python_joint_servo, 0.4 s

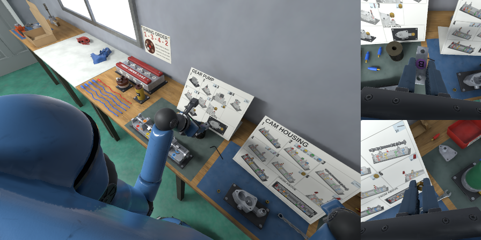R joints 14 -8 140 -14 -92 -164, 441 -362 244, 55 -39 -74, -58 -81 0, 12. L joints 6 0 140 22 -100 161, 488 176 289, 63 -30 -71, -43 -91 0, 22. Torso joints 776. Base. Camera 96 39 846, 54 32 -78, 51 -86 0
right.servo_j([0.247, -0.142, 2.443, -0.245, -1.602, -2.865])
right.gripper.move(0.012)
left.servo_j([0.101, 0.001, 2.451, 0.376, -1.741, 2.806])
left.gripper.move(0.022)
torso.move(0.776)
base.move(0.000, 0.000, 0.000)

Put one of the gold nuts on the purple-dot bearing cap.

right.servo_j([0.255, -0.143, 2.442, -0.238, -1.599, -2.869])
right.gripper.move(0.000)
left.servo_j([0.094, 0.001, 2.454, 0.370, -1.741, 2.810])
left.gripper.move(0.000)
base.move(-0.019, 0.023, 0.197)
